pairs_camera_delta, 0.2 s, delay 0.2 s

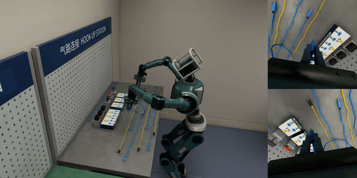R 36 -24 2123, -25 90 36, 86 38 -35, 12. L -43 165 1739, -20 79 57, -97 -10 -20, 12. Base. Camera 1101, 3 -90 -44

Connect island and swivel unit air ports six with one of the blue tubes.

R: position x=-78 y=+1 z=-28 rotation rx=-13.2 ry=+5.2 rz=+10.9 grip=-12 | L: position x=-61 y=-41 z=+57 rotation rx=+15.8 ry=-9.3 rz=-2.4 grip=-12 | base forward=+0 left=+0 turn_left=+0.0
